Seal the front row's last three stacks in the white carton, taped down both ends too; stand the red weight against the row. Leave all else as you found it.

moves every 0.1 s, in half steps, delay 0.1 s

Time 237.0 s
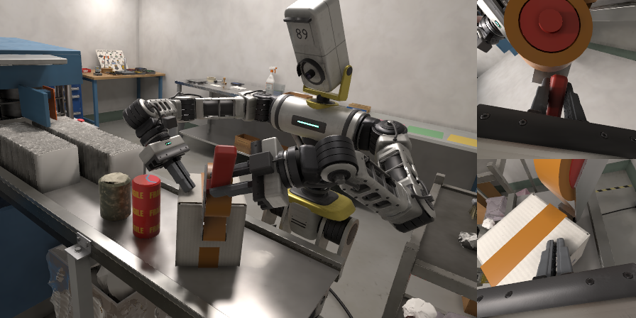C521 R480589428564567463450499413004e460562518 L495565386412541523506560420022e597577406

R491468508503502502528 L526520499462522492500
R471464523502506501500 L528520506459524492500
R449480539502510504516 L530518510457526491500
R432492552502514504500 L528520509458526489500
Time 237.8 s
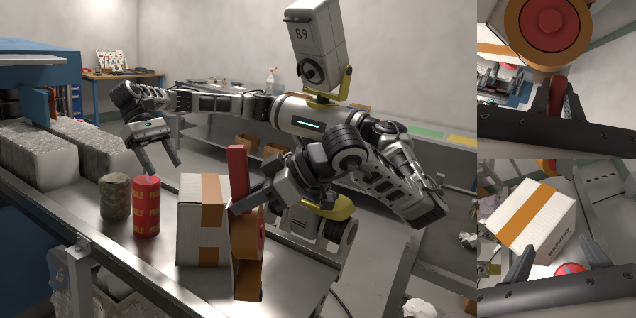C521 R461583442556571457439500421072e455559532 L506575387427566518478502402022e602574405

R434500549502514504503 L526526512457526488500
R427500556505514504500 L527530515457526488500
R426498557505514504500e498490536 L525532516457526491500
R453498537e499490522 L525532516457526491500
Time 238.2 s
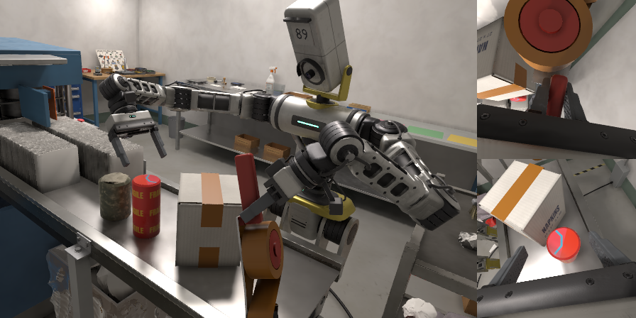C521 R446583454550573453431500427100e453558540 L512582389436577507458473414022e608573404

R486500512500504500500 L524532518459528488500
L524532518461530486500
L524534518461532486500
L525532521463534486500
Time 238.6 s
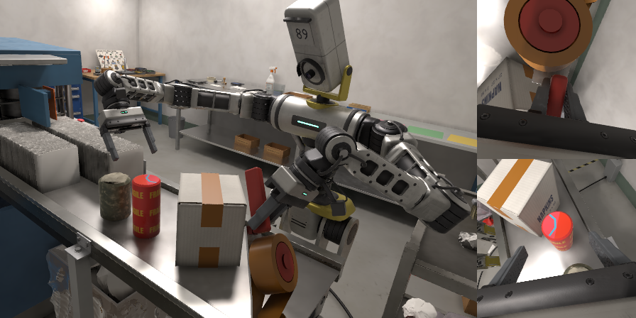C521 R440583458547574452428500430100e453557544 L517589393443582494438453437022e613575404

L526532522467536484500
L526534522469536482500
L527536520469538482500
L527536520470538480500
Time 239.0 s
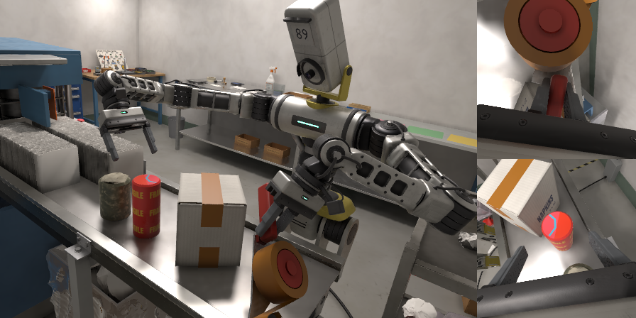C521 R440583458547574452428500430100e453557544 L523597398451586487419449471022e617575405

L528534523470538480500
L528534523470538480500
L528534523468538479500
L527534520468538479500
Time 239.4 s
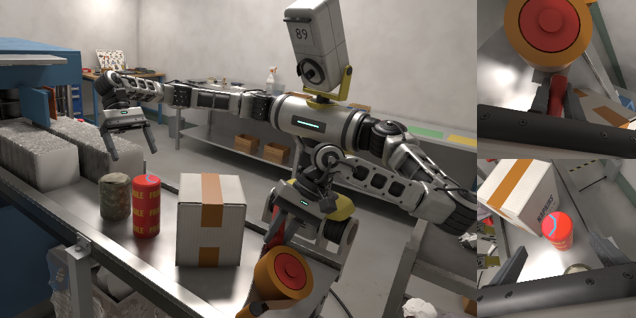C521 R440583458547574452428500430100e453557544 L529606403458589480409459507022e621576405

L527534520470540480500
L526534522470540480500
L526534522470538480500
L526534522470538480500
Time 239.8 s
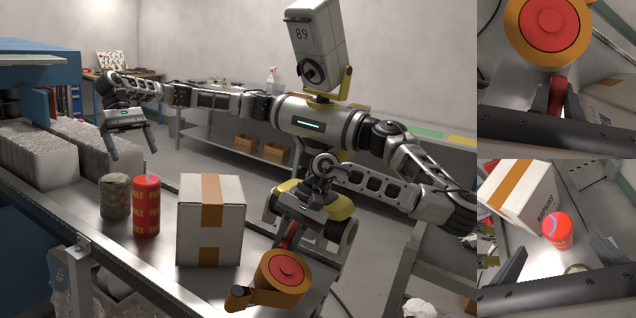C521 R440583458547574452428500430100e453557544 L535614407465589471412479543022e623577405

L526530519472536484500
L516518512483522490500
hold
hold
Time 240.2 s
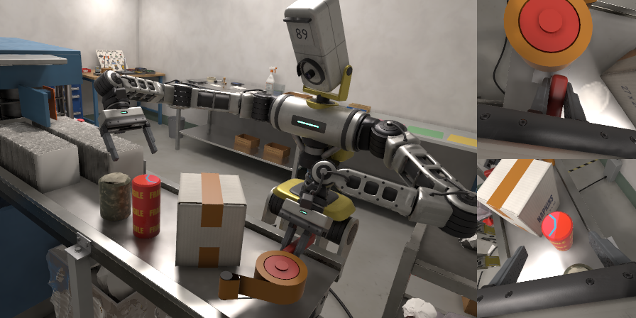C521 R440583458547574452428500430100e453557544 L540621411468587464424499565022e625578406

hold
L500496500496500502500
hold
R508514493 L500514500
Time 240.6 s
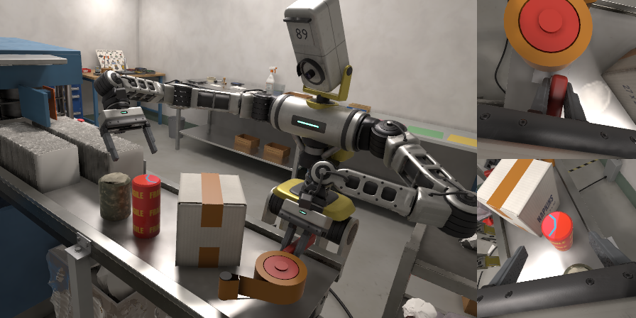C521 R440583458547574452428500430100e453557544 L540621411468587463424500565022e625578406

R522540477 L500542500
R533560465 L500552500
R536562462 L500540500498500503500e502510504
R534558463499500502494 L500520500
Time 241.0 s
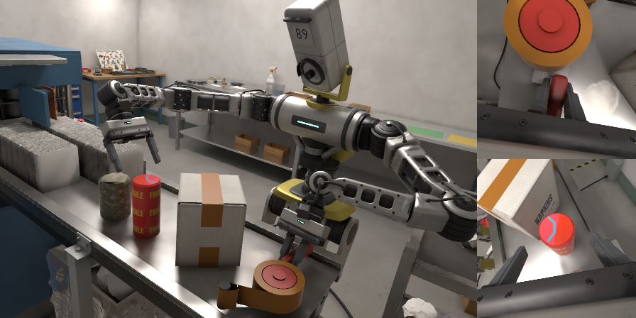C521 R444590454547574452428500430100e453561542 L540628411468587463424500565022e625581407

R532554466 L502504501
R525540476
R514520488
R502506497
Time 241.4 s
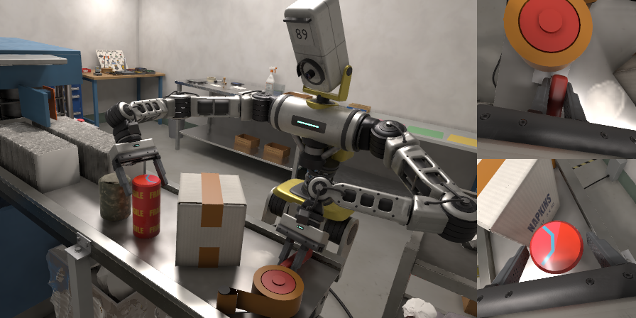C521 R451602446547574452428500430094e454566539 L540631411467586462424500566022e625581407

hold
R500500500
R500500500500500500460 L500504500501500498530
R500500500500500500460
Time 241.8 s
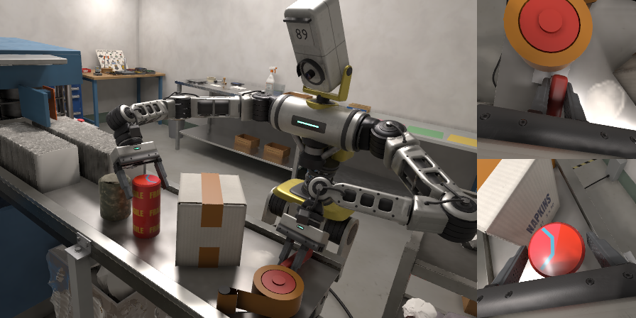C521 R452603446547574452428500430094e454566539 L540631411467586462424500566022e625581407

R500500500500500500460
R502500501501500498490
R502496501500500500490 L502494504
R501478506500500500490 L512466514
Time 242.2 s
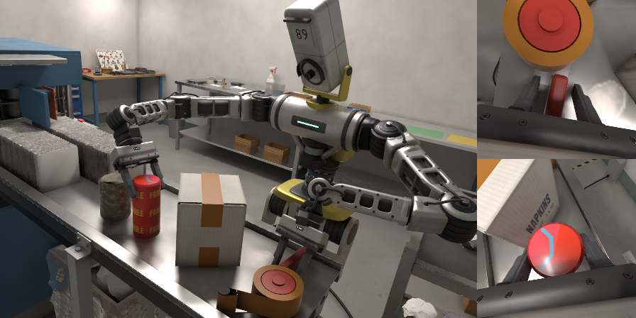C521 R451603446547574452428500431071e454566539 L540631411468587462424500566052e625581407

R500460517 L521436523499500502500
R497454545 L516422519498506503500
R493460577 L505424506495514506500
R486478594 L490426493494522508500
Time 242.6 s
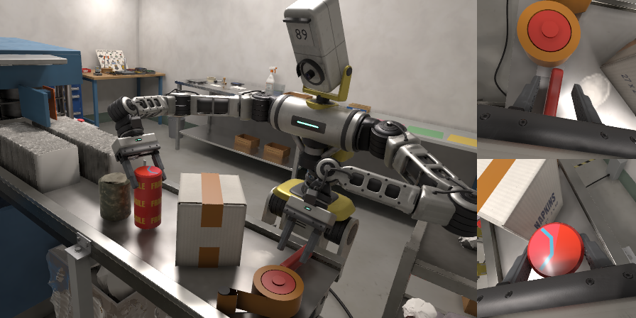C521 R451598453546575452428500431071e453564544 L542617414464586462427500568052e627577406

R483486594498502499500 L478426479492528511500
R479490593e508492578 L473428473491532513500
R473490591e513488574 L473428473491532513500
R468490591 L473428473491532513500
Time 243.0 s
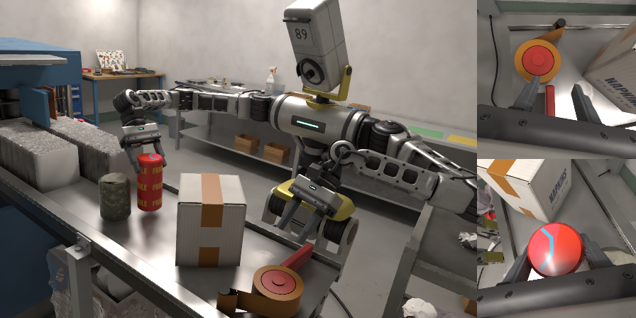C521 R446597474546574451427500431071e454564562 L537601410450580467443499582052e632570406

R464492590500502500500 L475434474491530513500
R457492585 L485458484494518508500
R450492578
R447496573498502499500
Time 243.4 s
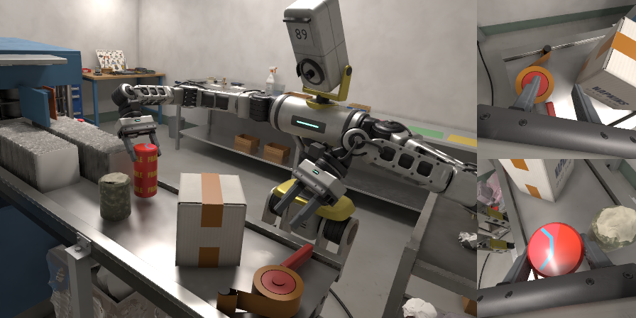C521 R438597493546575451427500432071e457563575 L533590406439574472459500591052e635566407

R448500564 L503502500500500500500
R456506547
R467512528 L503500500
R485518511
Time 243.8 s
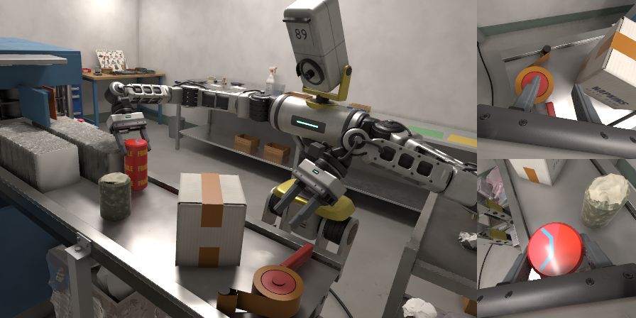C521 R427599505545574451426500433071e458563578 L533590406439574472459500591052e635566407

R499524502500500500519
R503516500
hold
hold
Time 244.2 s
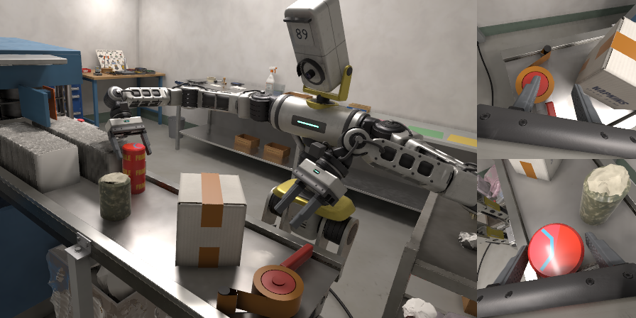C521 R426602506545574450426499433090e458564577 L533590406439574472459500591052e635566407

R498500503
R488476516
R475450527
R472434531
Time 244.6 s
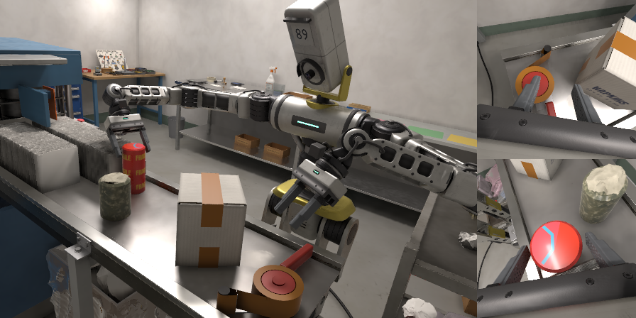C521 R424599508545574450426500433090e458563577 L533590406439574472459500591052e635566407

R472428531
R472422531
R474422528
R485450517
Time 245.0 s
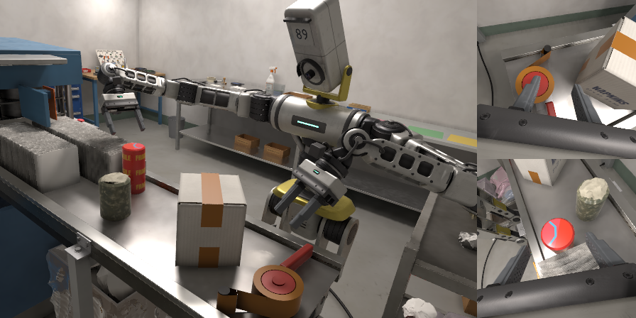C521 R417582515545574450426500433090e457559573 L533590406439574472459500591052e635566407

R496484505
hold
hold
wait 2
R498502499 L500500503
